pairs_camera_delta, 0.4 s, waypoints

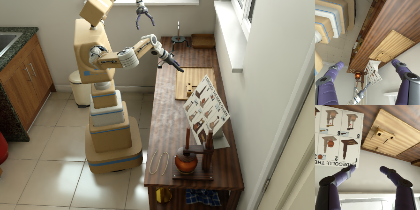R 147 -243 1726, 68 40 62, -29 -62 73, 58, tips 0 -37 146, 0 37 146. L -90 -616 2068, 25 95 19, 90 -30 31, 115, tips 0 66 146, 0 -65 146. Base. Camera 1273, -3 -76 -65

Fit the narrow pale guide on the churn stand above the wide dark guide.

R: position x=+33 y=+61 z=+140 rotation rx=+0.3 ry=+9.6 rz=+8.1 grip=+1 thumb thumb_x=+0 thumb_y=+0 thumb_z=+0 index index_x=+0 index_y=+0 index_z=+0 | L: position x=+0 y=+0 z=+1 rotation rx=-0.1 ry=+0.0 rz=+0.0 grip=+1 thumb thumb_x=+0 thumb_y=+0 thumb_z=+0 index index_x=+0 index_y=+0 index_z=+0 | base forward=+0 left=+0 turn_left=+0.0
